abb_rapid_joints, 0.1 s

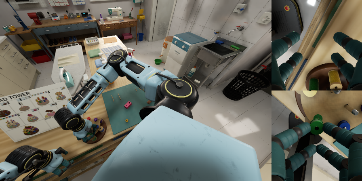R joints 85 27 -108 108 79 -72 163, 388 -56 126, 0 0 -100, 19 -98 0, 15, tips 19 -15 131, 19 16 131, -19 6 128, -19 -7 128. L joints 94 26 -128 100 -93 54 66, 424 108 77, -1 0 -100, 99 -14 0, 48, tips 19 32 131, 19 -32 131, -19 -32 131, -19 32 131. Torso joints 888. Base. Head -60 50. Camera 93 -66 683, 32 -55 -77, -86 -51 0
T_ROB_R: MoveAbsJ [85.3,27.3,-108.5,108.3,79.1,-71.9,162.7], vmax, fine, tool0;
T_ROB_R: g_MoveTo 14.9;
T_ROB_R: Set_thumb [19.0,-15.4,130.6];
T_ROB_R: Set_index [18.6,15.7,130.6];
T_ROB_R: Set_middle [-18.6,5.8,127.6];
T_ROB_R: Set_ring [-18.6,-7.3,127.6];
T_ROB_L: MoveAbsJ [94.1,26.0,-127.7,100.3,-92.7,54.1,65.5], vmax, fine, tool0;
T_ROB_L: g_MoveTo 48.1;
T_ROB_L: Set_thumb [18.6,32.0,131.2];
T_ROB_L: Set_index [18.6,-32.3,131.0];
T_ROB_L: Set_middle [-18.6,-31.6,131.1];
T_ROB_L: Set_ring [-18.6,31.9,131.0];
Set_torso [888.3];
Set_base [0.0,0.0,0.0];
Set_head [-59.7,50.5];

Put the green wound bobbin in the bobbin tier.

T_ROB_R: MoveAbsJ [83.9,27.1,-109.4,107.1,77.6,-70.7,162.3], vmax, fine, tool0;
T_ROB_R: g_MoveTo 0.0;
T_ROB_R: Set_thumb [18.9,-6.9,127.8];
T_ROB_R: Set_index [18.6,2.9,125.8];
T_ROB_R: Set_middle [-18.6,2.7,126.6];
T_ROB_R: Set_ring [-18.6,-4.0,126.4];
T_ROB_L: g_MoveTo 47.9;
T_ROB_L: Set_thumb [18.6,32.1,131.2];
T_ROB_L: Set_index [18.6,-32.4,131.3];
T_ROB_L: Set_middle [-18.6,-31.7,131.4];
T_ROB_L: Set_ring [-18.6,32.5,131.1];
Set_head [-59.6,50.5];
